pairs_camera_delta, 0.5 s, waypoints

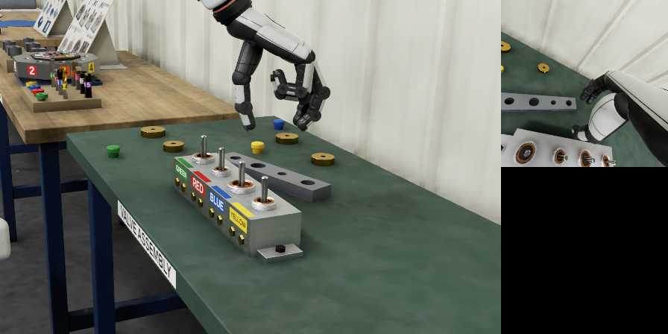R 43 -83 1152, -1 95 31, 97 -6 22, 69, tips 21 22 176, 34 111 178, 9 111 178, -14 57 93, -31 56 84. Base. Camera 1275, 3 -95 -31

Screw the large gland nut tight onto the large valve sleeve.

position x=+23 y=-38 z=+193 rotation rx=+0.6 ry=-15.6 rz=-4.1 thumb thumb_x=+0 thumb_y=+0 thumb_z=+0 index index_x=+0 index_y=+0 index_z=+0 middle middle_x=+0 middle_y=+0 middle_z=+0 ring ring_x=+0 ring_y=+0 ring_z=+1 little little_x=+1 little_y=+0 little_z=+1 | base forward=+0 left=+0 turn_left=+0.0
